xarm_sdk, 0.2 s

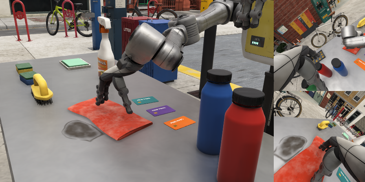R 793 -21 46, 0 0 -100, 35 -94 0, 101, tips 9 -8 134, 25 109 136, 6 110 136, -11 110 131. L 602 305 320, 0 0 -100, -100 0 0, 104, tips 9 10 133, 25 -112 135, 6 -113 135, -11 -113 131. Camera 1106 668 374, -47 -81 -35, -87 50 0
right.set_servo_cartesian([792.5, -21.1, 46.4, -179.9, 0.0, 20.3])
right.set_gripper_position(828)
right.move_thumb(9.1, -7.5, 133.8)
right.move_index(25.1, 109.0, 136.0)
right.move_middle(6.2, 110.3, 135.5)
right.move_ring(-11.4, 110.4, 131.5)
left.set_servo_cartesian([602.1, 305.3, 320.2, 179.8, -0.1, -89.9])
left.set_gripper_position(850)
left.move_thumb(8.8, 10.0, 133.1)
left.move_index(24.9, -112.4, 134.9)
left.move_middle(6.5, -112.6, 135.3)
left.move_ring(-11.3, -113.2, 131.3)

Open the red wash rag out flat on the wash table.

right.set_servo_cartesian([792.4, -36.4, 61.6, -180.0, 0.1, 26.8])
right.set_gripper_position(761)
right.move_thumb(10.1, -2.6, 133.8)
right.move_index(25.1, 107.0, 136.0)
right.move_middle(6.2, 105.3, 135.5)
right.move_ring(-11.4, 105.4, 131.4)
left.set_servo_cartesian([607.6, 265.0, 312.9, 180.0, 0.2, -88.4])
left.set_gripper_position(805)
left.move_thumb(9.8, 5.0, 134.1)
left.move_index(24.9, -107.4, 135.8)
left.move_middle(6.5, -107.6, 135.3)
left.move_ring(-11.3, -108.2, 131.3)
